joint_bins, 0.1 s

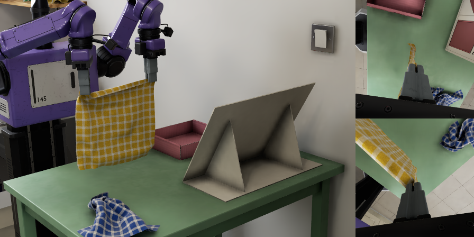R joints 113 26 97 83 -18 -138 -121, 494 -80 297, 0 1 -100, 83 -57 0, 2. L joints 157 18 35 88 3 -98 -25, 493 150 297, 0 0 -100, 100 5 0, 2. Torso joints 664. Base. Camera 1954 -828 685, -77 57 -28, 60 80 -3

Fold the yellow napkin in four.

128 128 128 128 128 128 128 0 128 128 128 128 128 128 128 0 128 128 128 128
